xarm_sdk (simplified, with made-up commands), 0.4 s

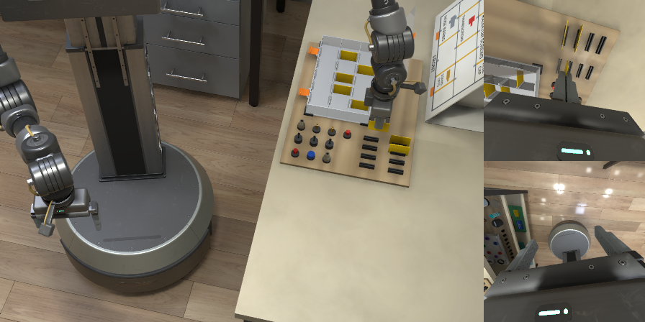R 519 -52 157, 0 0 -100, 0 -100 0, 110. L 242 708 103, 1 6 -100, 95 -30 -1, 1. Base. Camera 1341 258 1554, -57 5 -82, 8 100 1
right.set_servo_cartesian([518.8, -52.3, 156.5, 180.0, 0.0, 0.0])
right.set_gripper_position(850)
left.set_servo_cartesian([242.4, 708.2, 102.7, -179.7, -3.3, 72.4])
left.set_gripper_position(5)
base.move(0.0, 0.0, 0.0)

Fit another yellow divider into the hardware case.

right.set_servo_cartesian([519.0, -52.3, 156.5, 180.0, 0.0, 0.0])
left.set_servo_cartesian([145.5, 664.1, 102.2, -179.8, -2.9, 72.5])
left.set_gripper_position(0)
